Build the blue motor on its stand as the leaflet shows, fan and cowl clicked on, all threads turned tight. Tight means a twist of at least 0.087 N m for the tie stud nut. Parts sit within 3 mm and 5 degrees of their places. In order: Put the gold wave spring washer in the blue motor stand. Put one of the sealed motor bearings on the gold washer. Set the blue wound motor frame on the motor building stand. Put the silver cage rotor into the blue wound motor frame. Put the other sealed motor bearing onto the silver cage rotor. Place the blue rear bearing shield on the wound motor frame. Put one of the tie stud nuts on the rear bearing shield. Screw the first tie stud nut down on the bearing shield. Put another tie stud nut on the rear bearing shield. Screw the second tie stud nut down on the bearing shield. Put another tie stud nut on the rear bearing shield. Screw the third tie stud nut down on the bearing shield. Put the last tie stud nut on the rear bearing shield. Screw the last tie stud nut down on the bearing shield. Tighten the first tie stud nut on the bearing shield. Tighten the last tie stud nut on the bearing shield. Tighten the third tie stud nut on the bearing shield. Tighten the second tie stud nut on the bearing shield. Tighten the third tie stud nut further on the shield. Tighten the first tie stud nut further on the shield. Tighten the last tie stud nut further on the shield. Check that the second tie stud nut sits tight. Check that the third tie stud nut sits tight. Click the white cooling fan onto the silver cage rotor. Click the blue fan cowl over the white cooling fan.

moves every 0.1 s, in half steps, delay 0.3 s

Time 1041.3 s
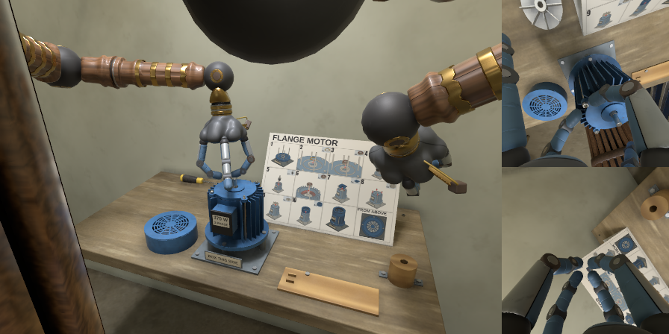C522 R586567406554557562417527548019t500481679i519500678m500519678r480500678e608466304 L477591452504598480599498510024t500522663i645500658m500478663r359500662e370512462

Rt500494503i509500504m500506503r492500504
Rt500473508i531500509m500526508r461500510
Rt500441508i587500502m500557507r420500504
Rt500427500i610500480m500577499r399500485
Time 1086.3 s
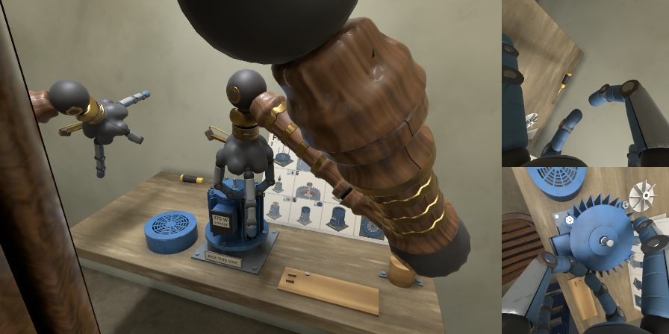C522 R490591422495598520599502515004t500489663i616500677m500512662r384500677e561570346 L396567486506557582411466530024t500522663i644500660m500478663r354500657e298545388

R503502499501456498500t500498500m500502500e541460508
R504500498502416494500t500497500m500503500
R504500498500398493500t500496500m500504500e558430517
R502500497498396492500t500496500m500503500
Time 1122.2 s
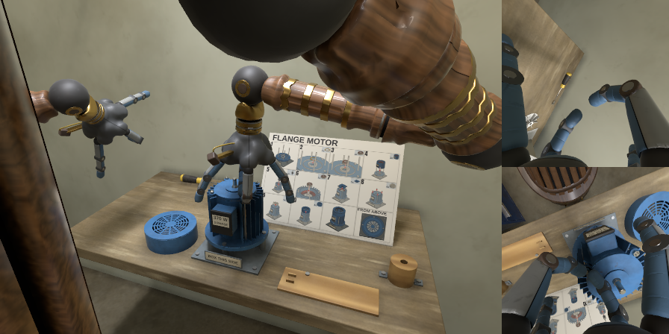C522 R491591422493600506495493600003t500490664i616500676m508512664r384500677e583534362 L396567486506557582411466530024t500522663i644500660m500478663r354500657e298545388

Rm500501500
Rt500498500m499502500
Rt500497500m499503499
R499500497t500495500i502500499m499505500r498500499
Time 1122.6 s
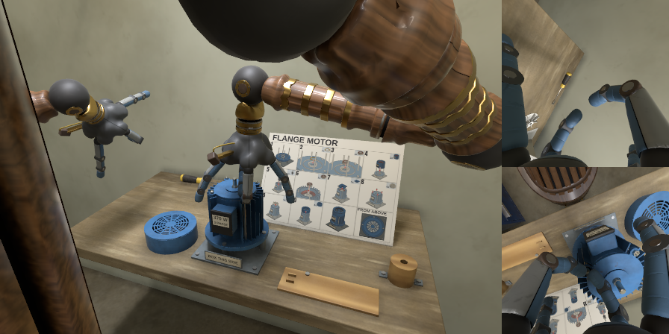C522 R491591422493600506496493600003t500489664i616500676m509512665r384500677e583534362 L396567486506557582411466530024t500522663i644500660m500478663r354500657e298545388

Rt500491499i514500493m496509499r485500492
Ri521500488m495507499r483500491
Ri517500490m495505499r483500490
Ri515500489m496502500r485500489
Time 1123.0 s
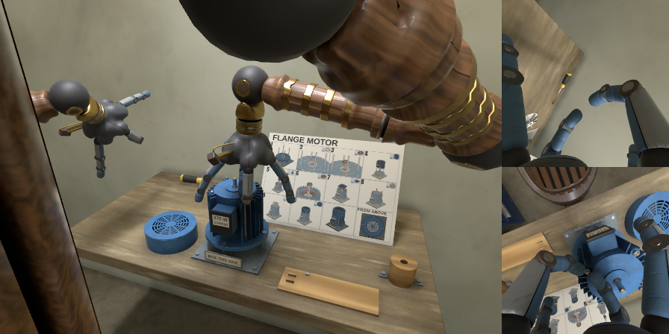C522 R491591422493600506496494600012t500485664i617500676m507516664r383500676e583534362 L396567486506557582411466530024t500522663i644500660m500478663r354500657e298545388

Ri511500492r487500490
Ri508500493
Rr495500496
Ri502500498
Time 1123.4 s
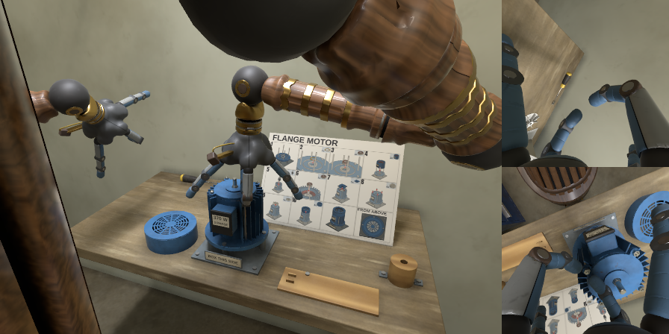C522 R491591422493600506496494600024t500479663i639500663m501522663r362500664e583534362 L396567486506557582411466530024t500522663i644500660m500478663r354500657e298545388

hold
Rr499500499
R501498498
R501486498502502501500
R498472499
R499458502500492500500
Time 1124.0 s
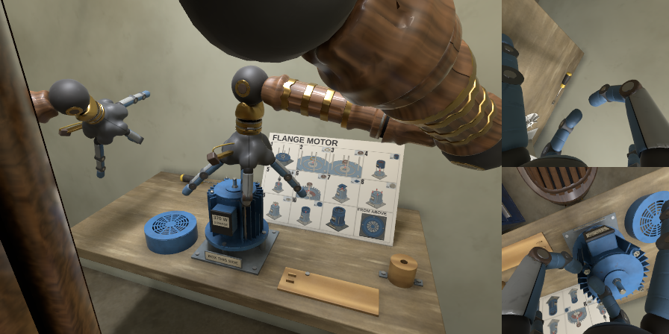C522 R491591422493600506496494600024t500478663i646500657m500522663r355500658e583534362 L396567486506557582411466530024t500522663i644500660m500478663r354500657e298545388

R501450503500478500500
R503462509503454499500
R509486516504428498500e512456515
R511498519507414497500e514454512
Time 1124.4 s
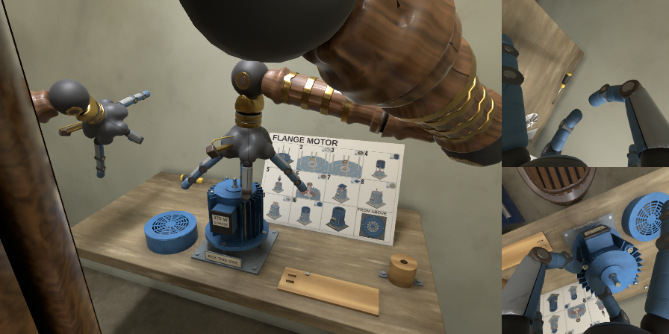C522 R490586422492600506494493600024t500478663i646500657m500522663r354500657e583532364 L396567486506557582411466530024t500522663i644500660m500478663r354500657e298545388

R511502519506412499500e511462509
R511504519507412500500e507466507
R510506521507412500500
R511504519507412500500
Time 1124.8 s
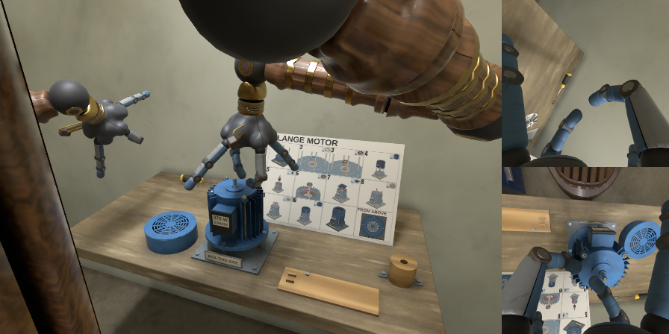C522 R492581426491599505448491585024t500478663i646500657m500522663r354500657e586522367 L396567486506557582411466530024t500522663i644500660m500478663r354500657e298545388

R509504518509414501500
R509504518512416501500e503476507
R509504518512416501500e502474508
R509504518509416501500e499482509
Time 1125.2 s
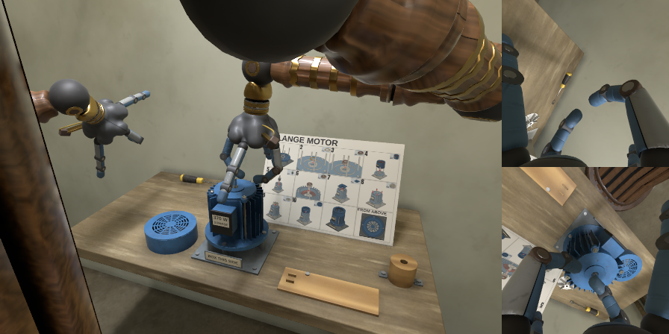C522 R493582431488599503407488534024t500478663i646500657m500522663r354500657e587516369 L396567486506557582411466530024t500522663i644500660m500478663r354500657e298545388

R511504519511416502500e500482507
R511504519511416502500
R511504519513416502500
R509504518512416503500
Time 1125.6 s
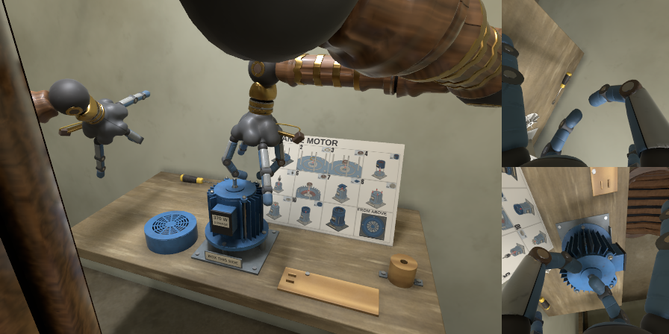C522 R495584435486599501406487470024t500478663i646500657m500522663r354500657e587511370 L396567486506557582411466530024t500522663i644500660m500478663r354500657e298545388

R509504518512416503500e497490508
R508508517512424503500e498490506
R508520513511440502500
R506524506507460500500
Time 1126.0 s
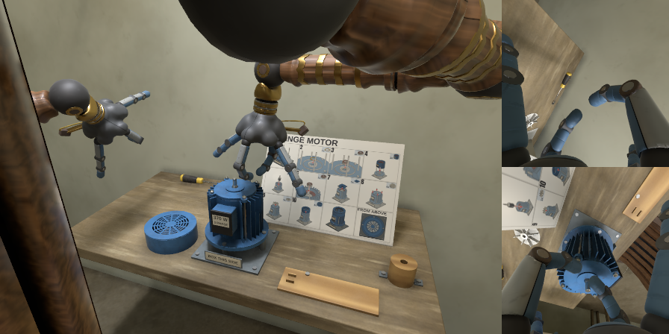C522 R497585440484599500443490418024t500478663i646500657m500522663r354500657e587508372 L396567486506557582411466530024t500522663i644500660m500478663r354500657e298545388

R503514502504482501500
hold
hold
hold
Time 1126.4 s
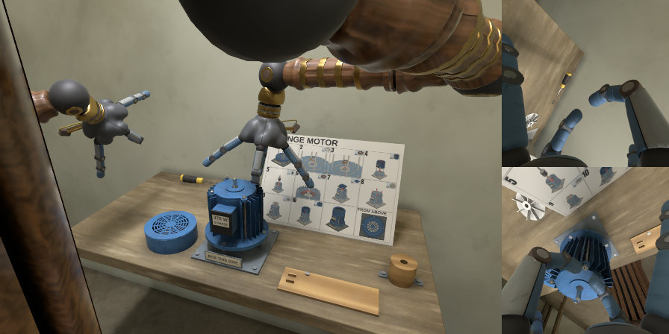C522 R499589443482598498486496401024t500478663i646500657m500522663r354500657e586508373 L396567486506557582411466530024t500522663i644500660m500478663r354500657e298545388

hold
R499504497t500502500m500498500
R501508496t500502499m500497498
R501508496t500508494i495500504m500487491r505500504
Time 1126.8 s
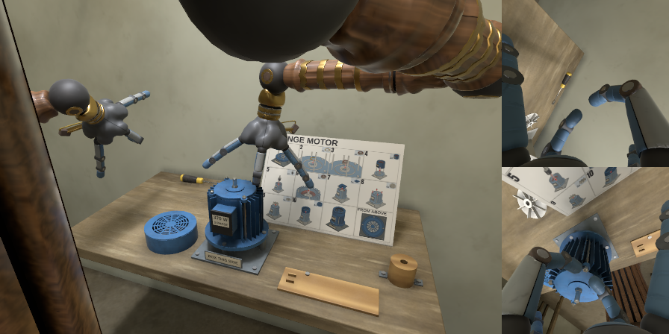C522 R499589444482598499488497401024t500478663i646500657m500522663r354500657e586508373 L396567486506557582411466530024t500522663i644500660m500478663r354500657e298545388

R501508496499500502500t500501500i500500501m500499500r500500501
Rt500505497i497500503m500492495r503500503
Rt500498504i502500498m500504505r497500498
Rt500502499i499500501m500497499r501500501
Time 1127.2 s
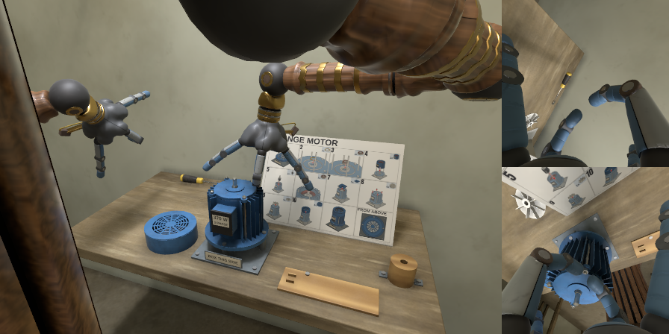C522 R498591443482598499488497401012t500484659i644500659m500515658r356500659e586509372 L396567486506557582411466530024t500522663i644500660m500478663r354500657e298545388

Rt500507496i494500505m500490494r505500504
Rt500501501i502500499m500500502r499500499
Rt500501503m500500504
Rt500500504m500502506
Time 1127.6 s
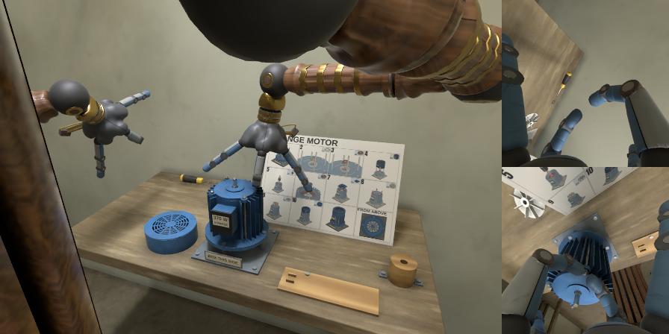C522 R498591443481598498488496401010t500484661i644500659m500514660r356500659e586510372 L396567486506557582411466530024t500522663i644500660m500478663r354500657e298545388

Rt500498502m500503502
Rt500500501i498500501m500499499r502500502
Rt500500499i495500504m500498498r506500505
Rt500502500i492500506m500497499r507500506
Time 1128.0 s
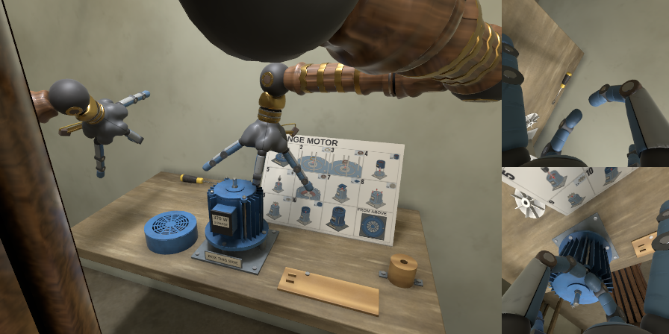C522 R498591443481598499488496401003t500488661i645500658m500511661r354500658e586510372 L396567486506557582411466530024t500522663i644500660m500478663r354500657e298545388

Ri493500506
R501502498500504500500i493500505r506500504
R499502497498526496500i493500505
R501502496496548495500i494500504m500496498r504500503
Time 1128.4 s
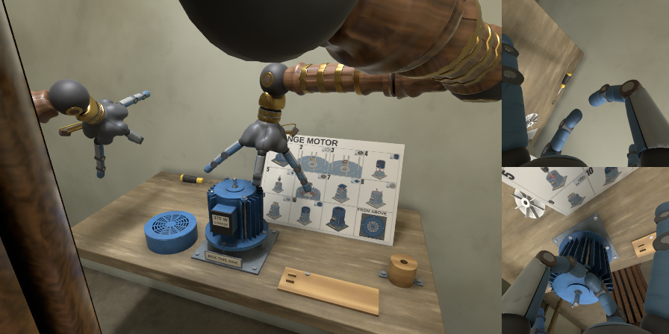C522 R498591443481598499488496401003t500488661i639500663m500511661r360500663e586510372 L396567486506557582411466530024t500522663i644500660m500478663r354500657e298545388

R501504496494558494500r505500503e497500505
R501502496493562493500
R498502496491562492500
R498502496493558493500
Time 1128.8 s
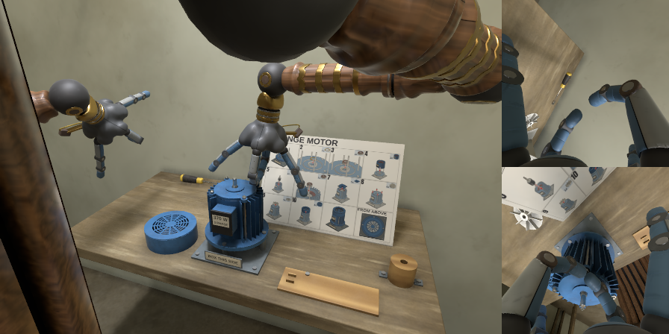C522 R499591444484599501464495407002t500489661i632500668m501510661r365500666e586510372 L396567486506557582411466530024t500522663i644500660m500478663r354500657e298545388

R499502497496536495500
Rt500501500i498500501m499497498r501500501
Ri496500503m499496498r504500503
Rt500502499i494500504m499495497r506500504
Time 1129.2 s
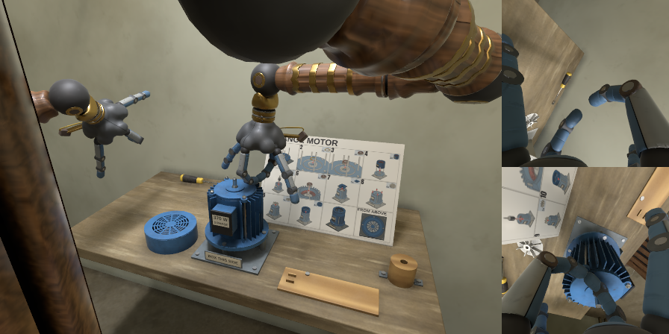C522 R498591443490599501428493430000t500490660i631500669m501509660r370500669e584511374 L396567486506557582411466530024t500522663i644500660m500478663r354500657e298545388

Ri495500503m499496497
Rt500501500i500500499m500499499r499500499
Rt500499500i504500497m500501500r496500497
Rt500498500m500502500
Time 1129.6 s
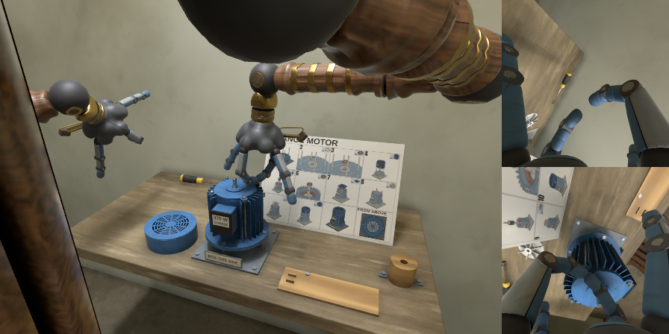C522 R498591443490600501427494432000t500490660i627500672m501509661r374500672e584511375 L396567486506557582411466530024t500522663i644500660m500478663r354500657e298545388

Rt500497500m500502500
Rt500496500m500503500
Rt500493501i504500498m500508501r496500498
Rt500490502i510500494m500512502r491500494
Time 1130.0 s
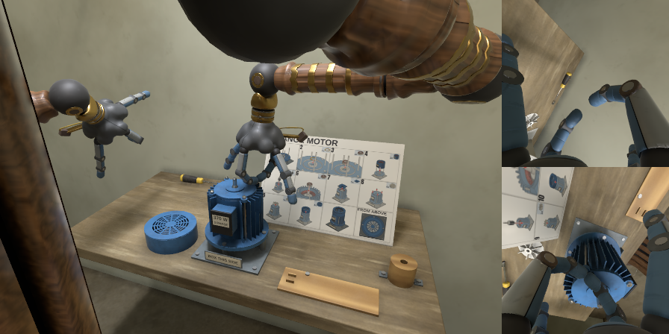C522 R499591443490600501427494432001t500489660i629500670m501510660r371500670e584511375 L396567486506557582411466530024t500522663i644500660m500478663r354500657e298545388

Rt500493502i512500492m499511503r489500492
Ri510500492m499505502r489500492
Rt500499501i506500495r492500494
Ri504500496r495500496
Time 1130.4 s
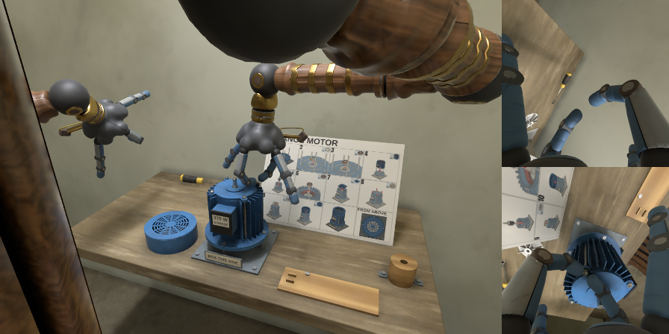C522 R499591443490600501427494432019t500480661i637500665m501519661r365500666e584511375 L396567486506557582411466530024t500522663i644500660m500478663r354500657e298545388

Ri504500496
hold
Ri505500496
Rt500502500i504500496m500497500
R499500497500496500500t500501500i503500497m500498499
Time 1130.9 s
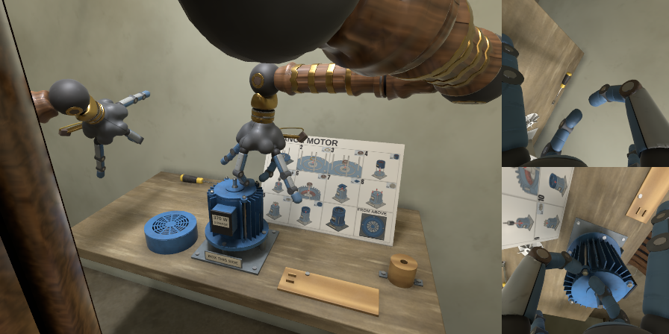C522 R499591443490600501427494432024t500478662i642500661m500522663r355500659e584511375 L396567486506557582411466530024t500522663i644500660m500478663r354500657e298545388

R499500497502490501500t500503498i498500501m500495497r501500501
R502498497502488501500t500500501i501500499m500500501r499500498
R502498497501488503500t500501499i500500501m500498499r499500499
R502500497502488504500t500501501i502500498m500500501r498500498
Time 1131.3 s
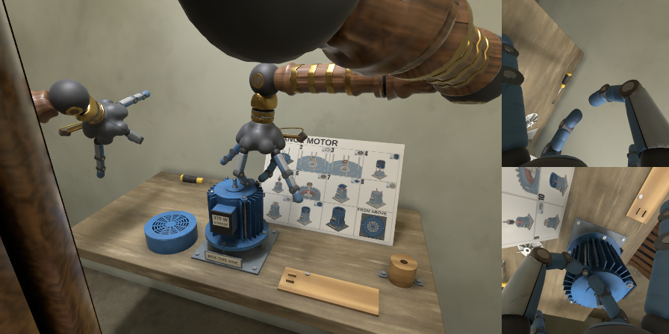C522 R498592443490600501429494430021t500480662i645500658m500520662r355500659e584511375 L396567486506557582411466530024t500522663i644500660m500478663r354500657e298545388

R502500497503488502500t500501499i499500500m500499499
R502500497502488501500t500503499i497500502m500496498r499500499
R501498498502488501500t500500501i503500497m500500501r497500497
Rt500502500i504500496m500497499r498500498
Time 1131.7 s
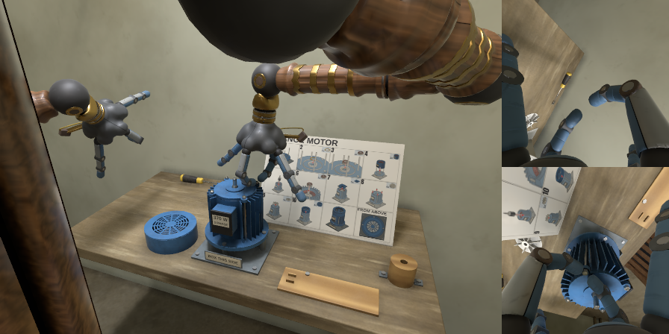C522 R498592443488599501436493424018t500481662i644500659m500519662r357500661e584511374 L396567486506557582411466530024t500522663i644500660m500478663r354500657e298545388

Rt500500501i507500494m500501502r496500496
Rr495500496
Ri503500497
Rt500502501i503500497m500498501
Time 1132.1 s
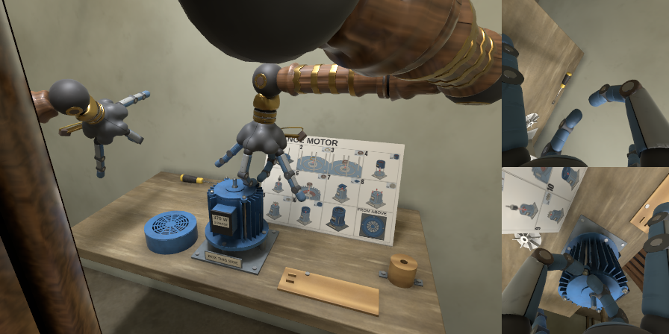C522 R498592443488599501441494420015t500483662i640500663m500517661r359500662e585511374 L396567486506557582411466530024t500522663i644500660m500478663r354500657e298545388

Rt500504500m500495500
Rt500505500
Rt500505500m500494500
Rt500505500m500495500
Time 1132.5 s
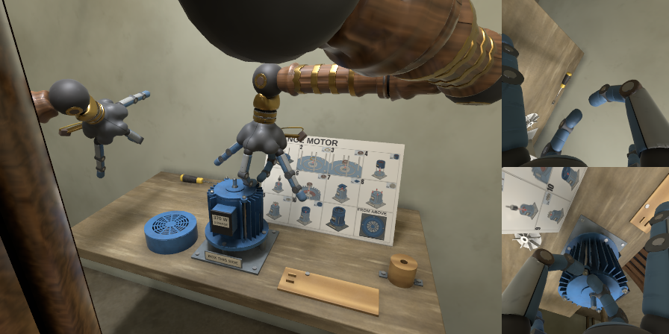C522 R498592443488599501441494420014t500484663i641500662m500517663r354500658e585511374 L396567486506557582411466530024t500522663i644500660m500478663r354500657e298545388

Rt500500499m500499499
Rt500502498i503500497m500496496r502500502
Rt500503497i500500499m500495495r505500504
R501500498500502500500i498500501r506500505
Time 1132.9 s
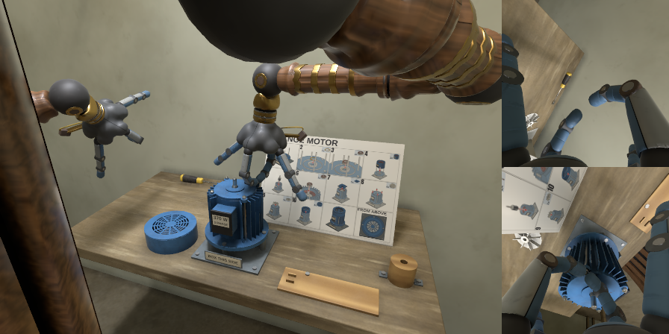C522 R498591443488599501441494420004t500488664i642500661m500512664r354500657e585511374 L396567486506557582411466530024t500522663i644500660m500478663r354500657e298545388

R501500498497518498500i498500501r506500505
R499500497496536495500r508500506e493496510
R499500497494546494500i502500498
R499500497493544496500
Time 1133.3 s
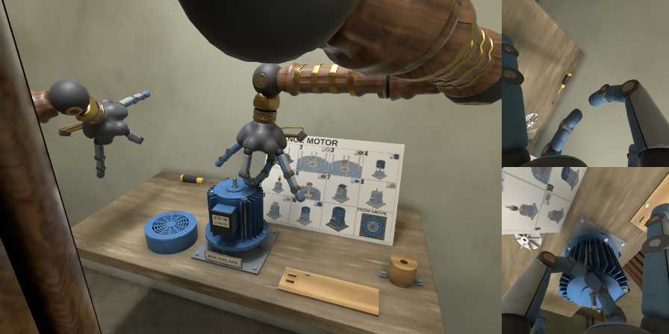C522 R498591443488599501439493421004t500488662i636500666m500512662r359500662e585511374 L396567486506557582411466530024t500522663i644500660m500478663r354500657e298545388

R501500498495526497500r504500503
Ri505500497m500495497r505500503
Rt500504497i504500497m500494496r505500503
Ri502500499m500493496r505500503
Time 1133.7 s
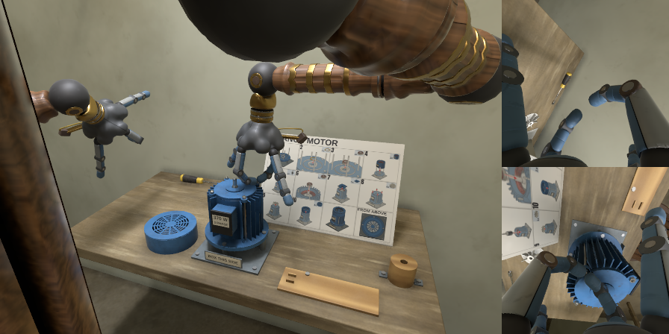C522 R498591443492600500418493444004t500488662i632500669m500512662r366500667e583511376 L396567486506557582411466530024t500522663i644500660m500478663r354500657e298545388

Rt500505496i499500501m500492495r505500503
Ri500500499r500500499
R502500497500500500500t500506496i503500498m500491494r496500498
R499500497500506500500t500507495m500490493r494500496
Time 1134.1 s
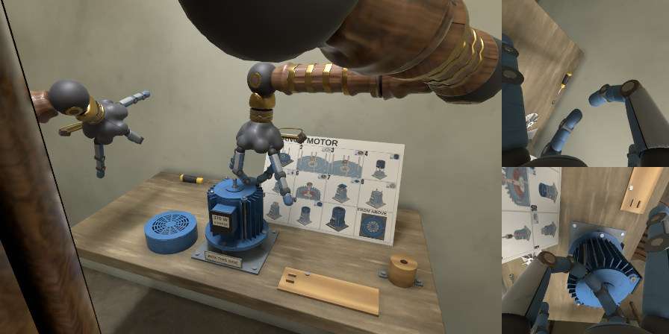C522 R498591443492600499417493445004t500488662i636500666m500512662r372500671e583511376 L396567486506557582411466530024t500522663i644500660m500478663r354500657e298545388

R499500497498512499500i499500500m500489493r495500497
R499502497497514501500i499500500m500489492
R499502497497514501500t500508494i499500500m500488491
R501502498497514498500i498500501m500487490
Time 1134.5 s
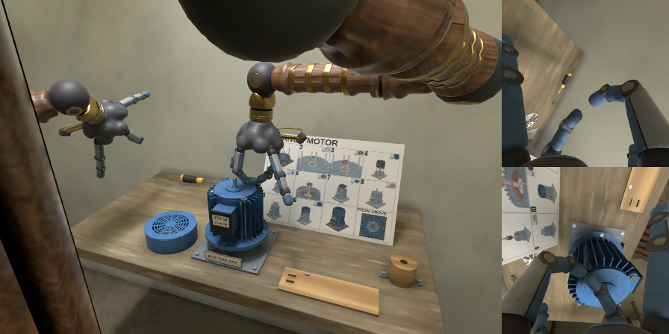C522 R498591443493600499415493448004t500489662i637500665m500512662r369500669e583511376 L396567486506557582411466530024t500522663i644500660m500478663r354500657e298545388

R499502497497514498500t500509493
R499502497498514499500i497500502m500486489r501500501
R501502498498514499500t500510492m500485489
R501502498497514498500
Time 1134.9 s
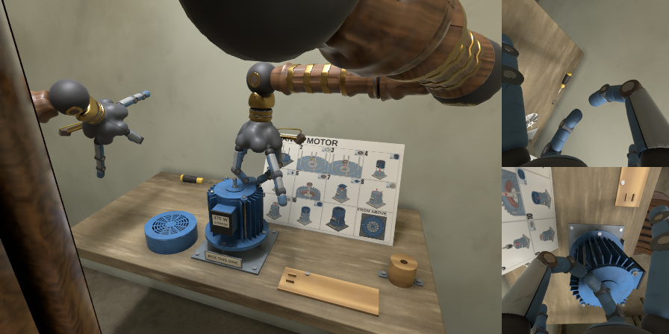C522 R498591443493600497410493457004t500489662i634500666m500512662r367500668e582512377 L396567486506557582411466530024t500522663i644500660m500478663r354500657e298545388

R499504497496514499500t500511491i498500501m500484487r502500501e496498507
R499504497497514501500
R499504497498514499500t500512490i498500502m500482486r502500501
R499504497497514498500
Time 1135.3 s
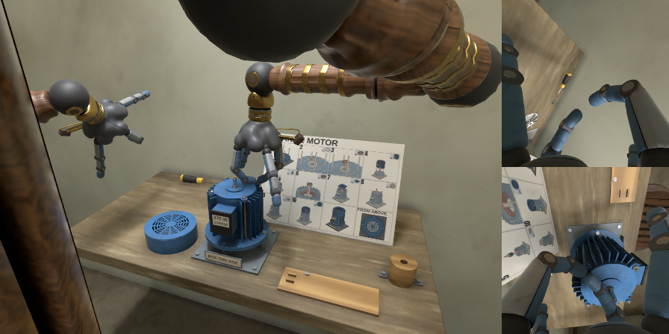C522 R498591443494600496406493468004t500489662i632500668m500512662r368500668e581513378 L396567486506557582411466530024t500522663i644500660m500478663r354500657e298545388

R499504497496514499500t500513490i498500502m500481485r502500501
R499504497497514501500
R499504497497514501500t500514488i498500501m500480483r502500501
R499504497497514501500
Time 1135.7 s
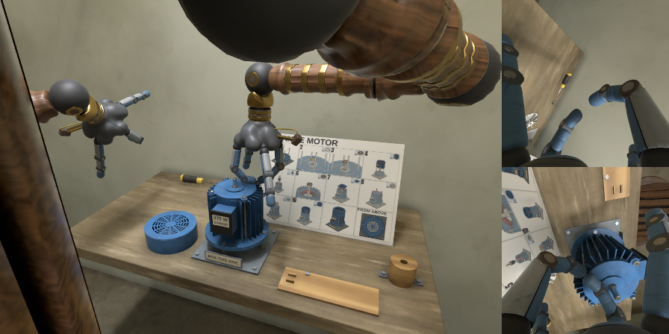C522 R498591443494600495403493479004t500489662i630500670m500512662r370500669e581512378 L396567486506557582411466530024t500522663i644500660m500478663r354500657e298545388

R499506497497514498500t500515488i499500500m500478482r502500501
R499506497497516498500t500515487i498500501m500478481
R499506497497516501500
R501506498497514501500t500516486i498500501m500476480r502500501
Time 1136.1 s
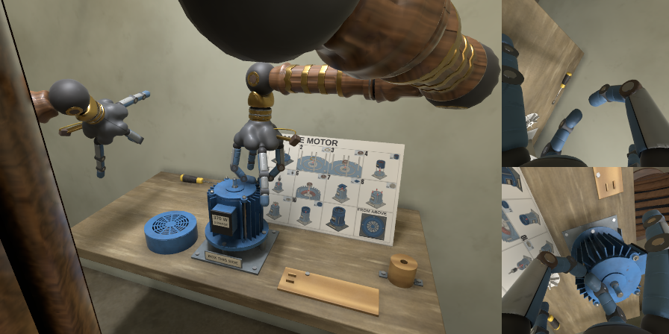C522 R498591443494600493401493490004t500489662i628500671m500512662r372500670e580514378 L396567486506557582411466530024t500522663i644500660m500478663r354500657e298545388

R499506497497514501500
R499504497497514501500t500517485i498500501m500475478r502500502
R499506497497514501500
R499506497496514499500t500518484i498500501m500474477r502500502
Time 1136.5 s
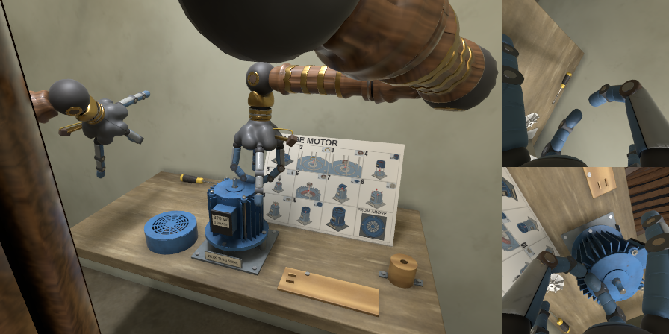C522 R498591443494599492400494501004t500489662i626500672m500512662r374500671e580514379 L396567486506557582411466530024t500522663i644500660m500478663r354500657e298545388

R499504497496514499500
R499506497497514501500t500519483i498500501m500473475r502500501e499500502
R501506496497514501500
R501506496497514501500t500519482i498500501m500472474
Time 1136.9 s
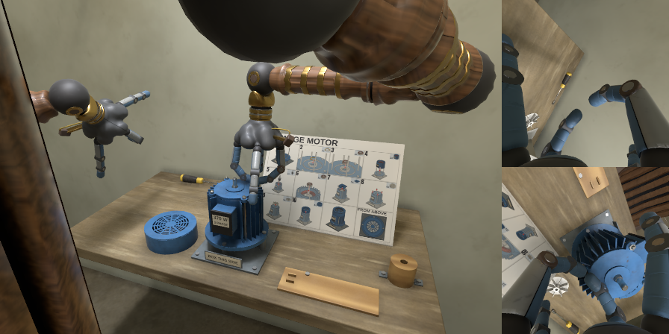C522 R498591443493599490401494512004t500489662i624500673m500512662r376500673e579516379 L396567486506557582411466530024t500522663i644500660m500478663r354500657e298545388

R499506497497514501500t500520482i498500501m500471473r502500500
R499504497497514501500
R499506497497514501500t500521481i497500501m500470472r502500501
R499506497497514501500
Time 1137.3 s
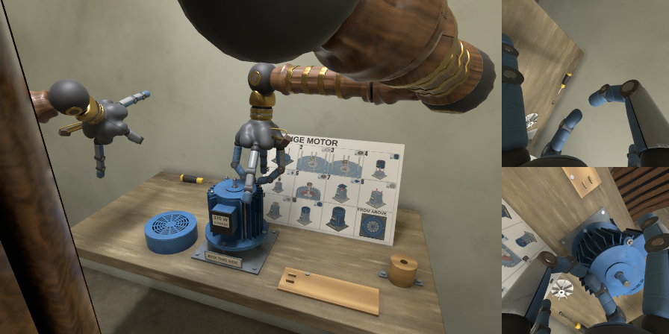C522 R498591443492599489403494523004t500489662i622500674m500512662r377500674e579515379 L396567486506557582411466530024t500522663i644500660m500478663r354500657e298545388

R499506497497516501500t500521480i498500501m500469470r502500501
R502506497497522501500
R502506497496528499500t500522479i498500501m500468469r503500501
R502506497494530501500t500522478m500468468r502500501
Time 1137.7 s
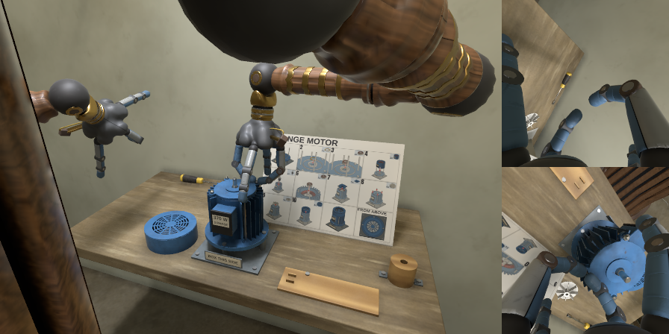C522 R498591443490599488406495534004t500489662i619500675m500512662r380500675e579517378 L396567486506557582411466530024t500522663i644500660m500478663r354500657e298545388

R501506498494532501500
R501506496496532502500i498500501m500467467r502500501e501508496
R501506496497530501500
R501504496496530499500
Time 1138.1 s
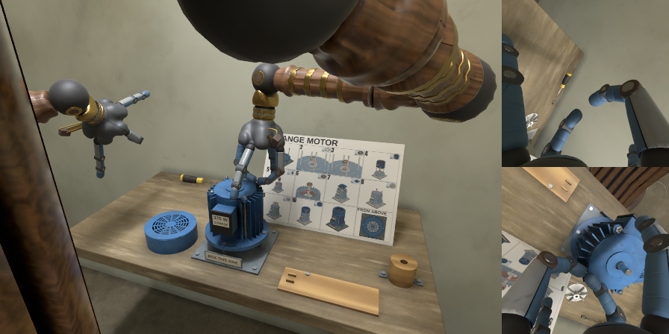C522 R498591443488598488415496553004t500489662i618500676m500512662r383500676e579519377 L396567486506557582411466530024t500522663i644500660m500478663r354500657e298545388

R502504497494532501500
R502506497496532502500
R501506496497532501500
R501504496497532501500
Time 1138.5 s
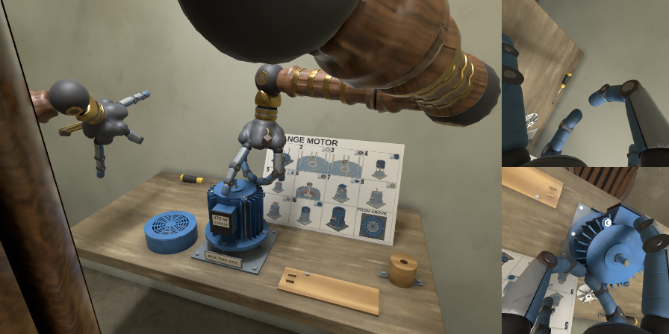C522 R498591443485598488430498572004t500489662i616500676m500512662r384500677e580520376 L396567486506557582411466530024t500522663i644500660m500478663r354500657e298545388

R501504496497530501500
R501504496497530501500
R501504496498532499500e504506491
R501504496498532499500
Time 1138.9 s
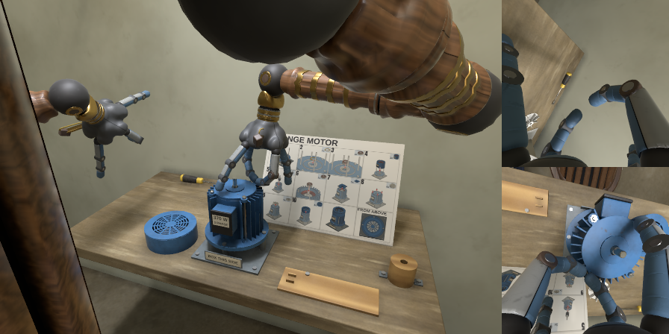C522 R498591443482598490450499586004t500489663i616500676m500512662r384500677e581523373 L396567486506557582411466530024t500522663i644500660m500478663r354500657e298545388

R501506496498530499500t500523477i499500501m500468468
R501504496497530501500
R501504496497532501500
R501506496498532499500
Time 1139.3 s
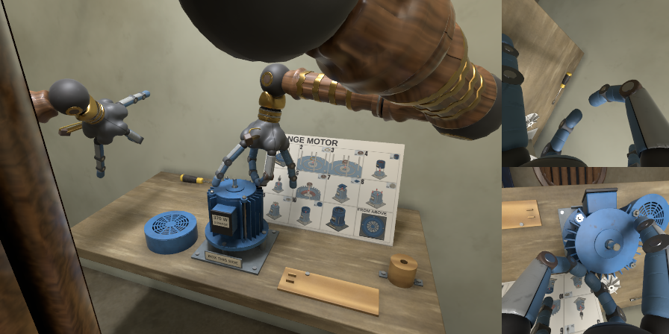C522 R498591443481598493471501596004t500489663i616500676m500511662r384500677e582524371 L396567486506557582411466530024t500522663i644500660m500478663r354500657e298545388

R501504496497528498500
R501504496498518499500
Re500498500
hold
